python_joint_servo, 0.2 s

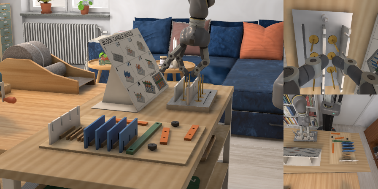R joints 14 17 -7 119 -4 44 -47, 521 -158 915, 13 0 -99, 98 16 13, 5, tips 0 -16 175, 30 101 174, 0 12 177, -30 100 174. Torso joints 696. Camera -26 1428 1264, 41 -87 -26, -90 -43 -1
arm.servo_j([0.246, 0.292, -0.122, 2.072, -0.069, 0.768, -0.818])
arm.gripper.move(0.005)
arm.move_thumb(0.000, -0.016, 0.175)
arm.move_index(0.030, 0.101, 0.174)
arm.move_middle(0.000, 0.012, 0.177)
arm.move_ring(-0.030, 0.100, 0.174)
torso.move(0.696)

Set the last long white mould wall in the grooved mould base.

arm.servo_j([0.153, 0.273, -0.107, 2.069, -0.102, 0.789, -0.695])
arm.gripper.move(0.008)
arm.move_thumb(0.000, -0.017, 0.176)
arm.move_index(0.030, 0.121, 0.160)
arm.move_middle(0.000, 0.014, 0.178)
arm.move_ring(-0.030, 0.116, 0.163)
